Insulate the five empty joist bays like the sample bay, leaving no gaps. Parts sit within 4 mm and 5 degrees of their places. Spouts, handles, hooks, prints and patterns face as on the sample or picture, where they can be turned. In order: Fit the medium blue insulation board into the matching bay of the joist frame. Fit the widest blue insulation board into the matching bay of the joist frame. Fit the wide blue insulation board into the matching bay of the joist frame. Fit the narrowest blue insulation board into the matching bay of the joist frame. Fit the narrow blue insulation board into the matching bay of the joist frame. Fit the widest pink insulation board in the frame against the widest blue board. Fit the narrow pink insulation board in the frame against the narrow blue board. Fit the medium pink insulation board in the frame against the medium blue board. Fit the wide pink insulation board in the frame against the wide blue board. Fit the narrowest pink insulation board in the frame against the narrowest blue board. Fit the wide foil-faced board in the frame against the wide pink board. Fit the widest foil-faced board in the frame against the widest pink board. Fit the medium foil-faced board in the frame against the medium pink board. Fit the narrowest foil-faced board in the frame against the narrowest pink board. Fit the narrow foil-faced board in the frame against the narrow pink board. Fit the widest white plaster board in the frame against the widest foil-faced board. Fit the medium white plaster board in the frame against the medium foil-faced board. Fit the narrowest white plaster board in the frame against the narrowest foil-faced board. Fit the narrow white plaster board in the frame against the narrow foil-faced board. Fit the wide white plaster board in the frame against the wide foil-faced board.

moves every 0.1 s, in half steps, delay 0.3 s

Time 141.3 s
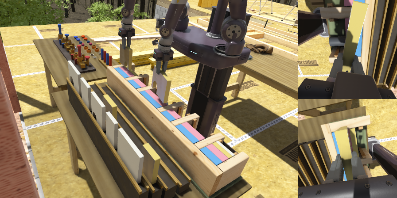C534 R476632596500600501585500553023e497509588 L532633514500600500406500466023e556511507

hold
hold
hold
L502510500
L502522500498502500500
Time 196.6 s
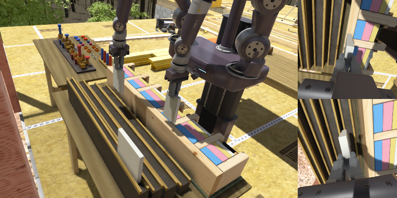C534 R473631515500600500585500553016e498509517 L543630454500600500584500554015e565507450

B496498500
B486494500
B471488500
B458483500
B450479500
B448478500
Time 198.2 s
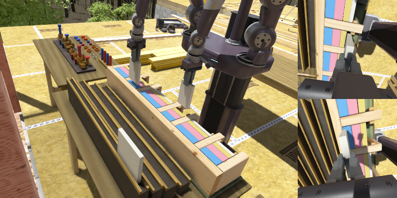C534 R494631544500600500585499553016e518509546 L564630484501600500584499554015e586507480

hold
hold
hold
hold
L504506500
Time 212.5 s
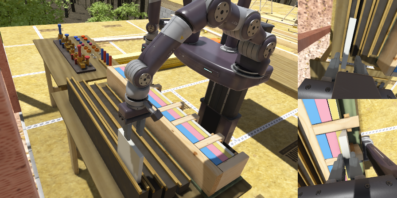C534 R515643561500600500585500553016e522516556 L502630383501600501584499555036e548527410

R504558498 L504516500
R504558498 L504506500
R504556498 L504502500500500502474
R504548498
R504538498
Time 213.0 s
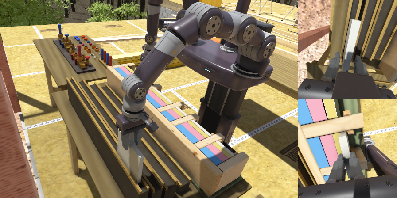C534 R514658561500600500585500553016e522531555 L501640383502600500584498555036e545536409

R504522498
R504510500
L504500500500500500493
hold
hold
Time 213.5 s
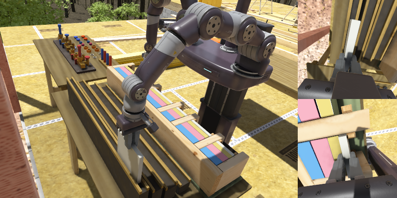C534 R514671561500600500584500554016e522544555 L501640383501600500584499555016e545536409

R504498500500500500510 L504484500
R504498500500500500508 L504466502
L503442516
R502496500 L506436536
R502484502 L511450567
R502466502500500500534 L514474593
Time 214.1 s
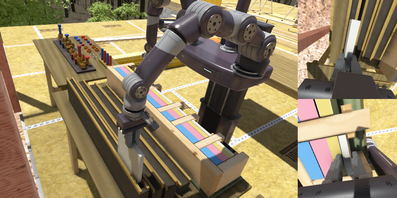C534 R515671561500600500584500554024e522544555 L502638383501600500584499555016e545534410

R502438502 L517490607
R502414498 L517496609
R502400498 L517496609
R502396498500500500500 L517498609
R504402498 L517498611
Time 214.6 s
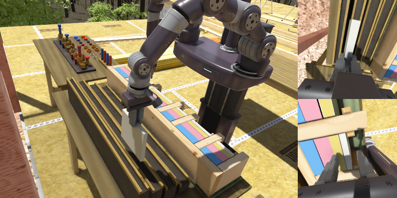C534 R515664561500600500584500554057e523538555 L504629402501600500584499555016e547521421

R504414498 L517498611
R504438498 L517496611
R504460500 L517496611
R504480500 L517498611
L517498611
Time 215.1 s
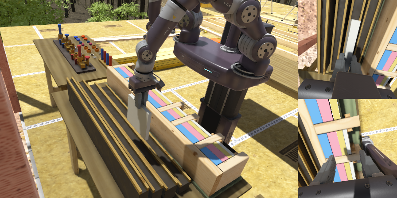C534 R514641561499600501584500554058e523513554 L507629428501600500584499555016e547515438

L517498611
L517498611
L517498611
L517496611
L517496605
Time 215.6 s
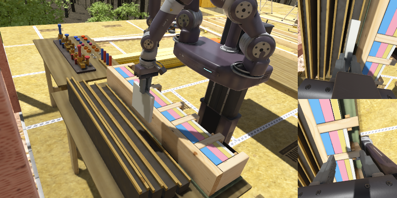C534 R514634561500600501584500554058e523507554 L511630459501600499584499555016e548514455

L514498593
L511498567
L507496544502500500500
L503496520
hold
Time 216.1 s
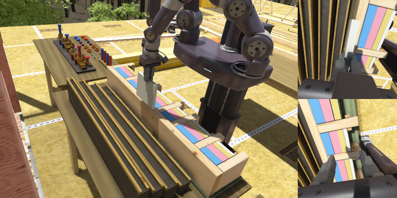C534 R514634561500600501584500554058e523507554 L514630487501600499584500555016e551516472

hold
hold
hold
B499496500
B496489500
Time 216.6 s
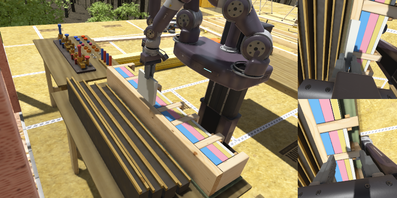C534 R514634561500600501584500554058e523507554 L515630492501600500584499555016e552516475

B492479500
B488471500
B485463500
B483457500
R502500502 B481451501
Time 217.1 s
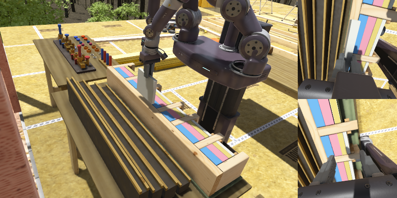C534 R513633566500600501584500554058e521507559 L514630497501600500584499555016e551517480

B479446501
B477442500
B476439500
B476438500
B476437501
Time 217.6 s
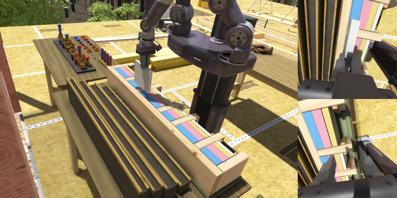C534 R508634592500600501584500554058e516507583 L508630524501600500584499555016e546517504

B476438500
B476440500
B478443500
B480448501
B482453500
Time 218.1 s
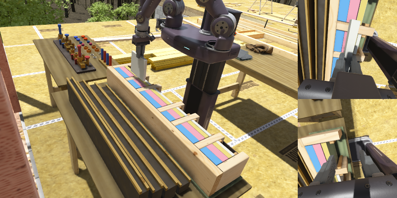C534 R500634627500600500584500554058e509507617 L501630559501600500584499555016e539516538

B484460500
B487467500
B490475500
B493483500
B497492500
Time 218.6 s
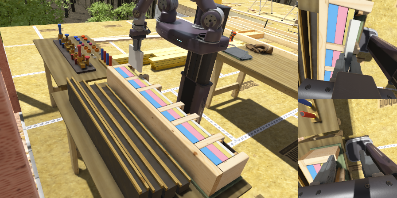C534 R494634653500600500584500554058e503507644 L495630585501600500584499555016e533516565

hold
hold
hold
hold
hold
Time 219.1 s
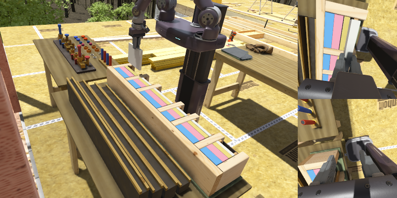C534 R493634659500600500584500554058e502507652 L494630591501600500584499555016e531516574

hold
hold
hold
L504504496
L502514498500500502500
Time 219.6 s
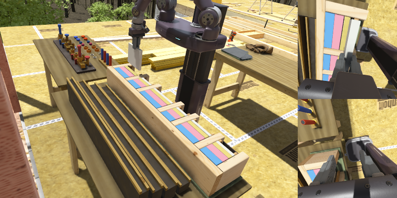C534 R493634659500600500584500554058e501507653 L494630591501600500584499555016e531517574

L502518500
L502514502
L502508500
hold
hold
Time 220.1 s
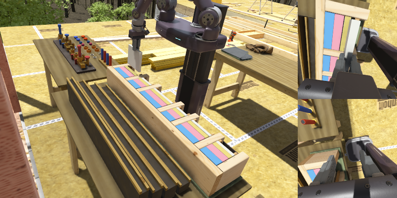C534 R493634659500600500584500554058e501507653 L494634591501600500584500555016e530518574

hold
L501498508
L499502516500502502500
L501508514
L502514506
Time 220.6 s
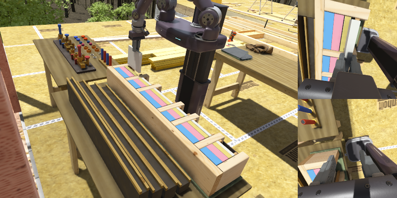C534 R493634659500600501584500554058e501507653 L494635591501600500584500555016e529520575

L502516500
L502516498502500500500
L502516496
L502514496
hold
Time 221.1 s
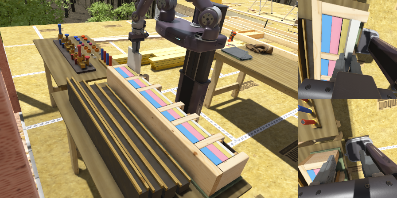C534 R493634659500600500584500554058e501507653 L493639593500600500584500554016e528523577

hold
L502496500
hold
L502500498
L502512498
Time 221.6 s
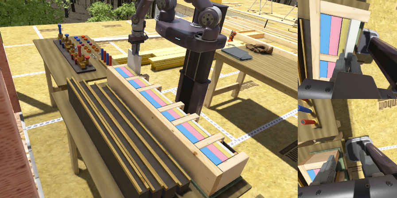C534 R493634659500600500584500554058e501507653 L493642593500600500584499554016e527525577

L500528498
L500544498
L502556498
L502560498
L502558498
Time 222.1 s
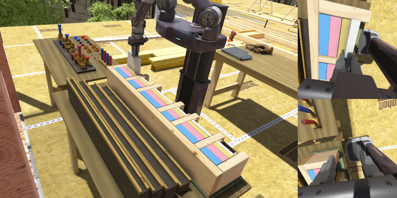C534 R493634659500600500584500554058e501507653 L493646593500600500584499554016e526528577

L502558498
L502558498
L502550498500500502500
L502538498
L502522500
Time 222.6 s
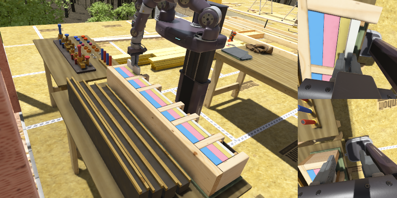C534 R493634659500600500584500554058e501507653 L493663593501600500584499554016e522542579

L502510500
hold
L502498498
hold
hold
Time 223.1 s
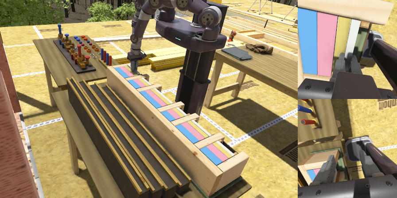C534 R493634659500600500584500554058e501507653 L493672593500600500584500554016e520551580

L502498498500500500510
hold
hold
hold
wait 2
L500492504
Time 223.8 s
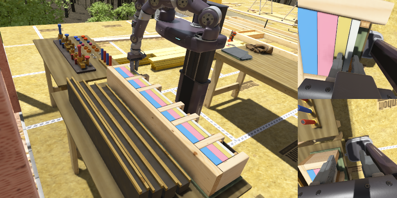C534 R493634659500600500584500554058e501507653 L493671593500600500584500554026e520551580

L493476515
L491472517
L497480508
hold
hold
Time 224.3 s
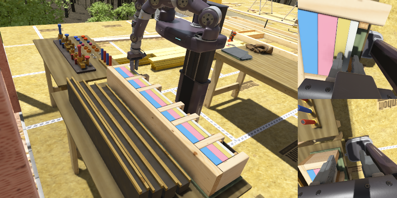C534 R493634659500600500584500554058e501507653 L492669594500600500584500554026e521550581

hold
L502498500500500500474
hold
hold
L502498498
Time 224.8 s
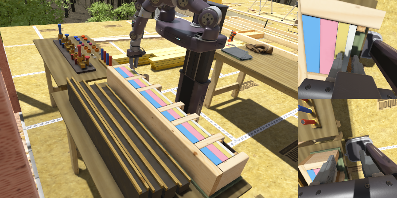C534 R493634659500600500584500554058e501507653 L491667595500600500584500554026e521548581

L502502498
L502510498
L502516498
L502516498
L502514500
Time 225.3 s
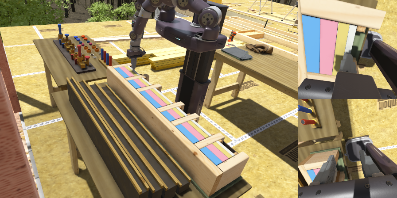C534 R493634659500600500584500554058e501507653 L491667595500600500584500554000e521548581

L502510500
L502508500
L502506498
L502498498
L502484498
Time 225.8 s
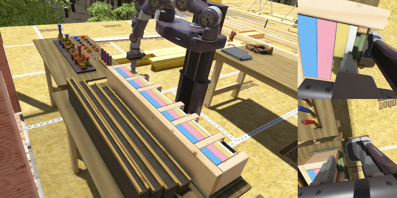C534 R493634659500600500584500554058e501507653 L491672595500600500584500554000e520552581

L502454498500500500540
L506422496500500500540
L508400493500500500540
L507394491500500500518
L507396491
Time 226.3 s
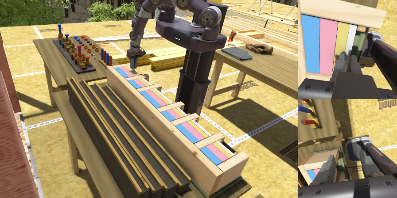C534 R493634659500600500584500554058e501507653 L492666595500600500584500554031e521549581

L508402493
L506420494
L504446496500498498500
L504470496
L504486498
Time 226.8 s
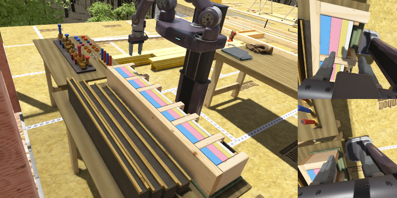C534 R493634659500600500584500554058e501507653 L493640594499600500584500554058e527526577

hold
hold
L502500498
hold
hold
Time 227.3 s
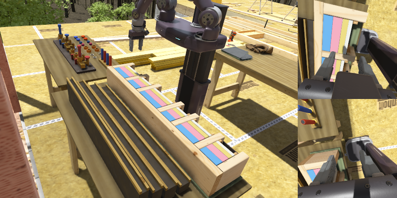C534 R493634659500600500584500554058e501507653 L493634593500600500584500555058e530520576

hold
hold
hold
hold
hold
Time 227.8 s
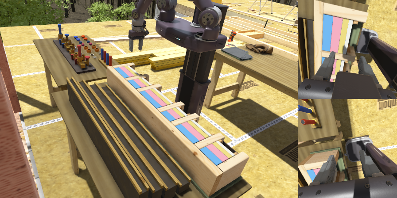C534 R493634659500600500584500554058e501507653 L493634593500600500584500555058e530520576

hold
hold
hold
hold
hold
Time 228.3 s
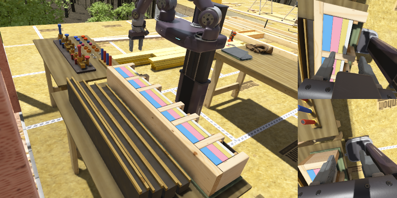C534 R493634659500600500584500554058e501507653 L493634593500600500584500555058e530520576

done
